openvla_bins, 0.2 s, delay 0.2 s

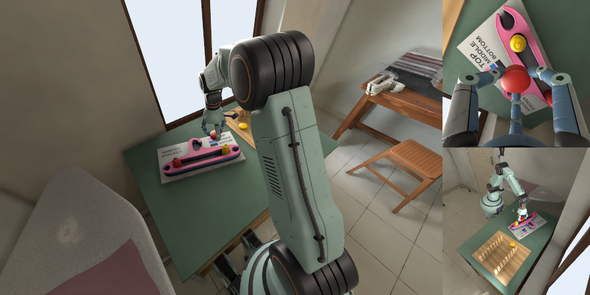R -26 -61 748, 4 68 73, -69 55 -47, 43, tips 0 -29 146, 25 15 146, -26 15 146. Base. Camera 668, 0 -66 -75

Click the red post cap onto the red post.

90 142 112 129 95 93 50 128 128 128 128 128 128 128 128 128 128 128 128
